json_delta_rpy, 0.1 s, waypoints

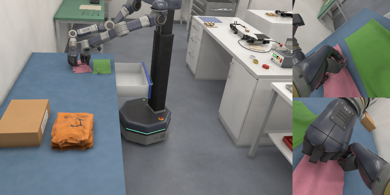R 645 -54 815, 2 3 -100, 29 95 4, 0, tips 16 45 121, 22 59 125, 4 58 125, -13 53 122, -27 55 109. L 551 -37 816, -1 -4 -100, 20 98 -4, 0, tips 16 -45 121, 21 -59 125, 4 -57 125, -13 -53 122, -28 -55 109. Base. Camera 1090 1897 1727, -43 -74 -52, -89 46 7

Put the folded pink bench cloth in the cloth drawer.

{"right": {"position": {"x": -1.0, "y": -1.4, "z": -4.7}, "rotation": {"roll": -0.5, "pitch": 0.6, "yaw": -0.6}, "thumb": {"thumb_x": 2.0, "thumb_y": 17.1, "thumb_z": -7.0}, "index": {"index_x": -2.2, "index_y": -17.0, "index_z": -6.0}, "middle": {"middle_x": 0.3, "middle_y": -5.5, "middle_z": -2.4}, "ring": {"ring_x": 0.0, "ring_y": -1.1, "ring_z": 0.0}, "little": {"little_x": 0.0, "little_y": -1.1, "little_z": 0.0}}, "left": {"position": {"x": -0.2, "y": -0.1, "z": -0.9}, "rotation": {"roll": 0.4, "pitch": 0.0, "yaw": -0.1}, "thumb": {"thumb_x": 2.6, "thumb_y": -18.9, "thumb_z": -9.1}, "index": {"index_x": 0.1, "index_y": 14.3, "index_z": -5.3}, "middle": {"middle_x": 0.3, "middle_y": 5.5, "middle_z": -3.2}, "ring": {"ring_x": 0.0, "ring_y": -0.7, "ring_z": -0.1}, "little": {"little_x": 0.1, "little_y": 0.0, "little_z": 0.0}}, "base": {"forward": 0.8, "left": -0.5, "turn_left": 0.0}}
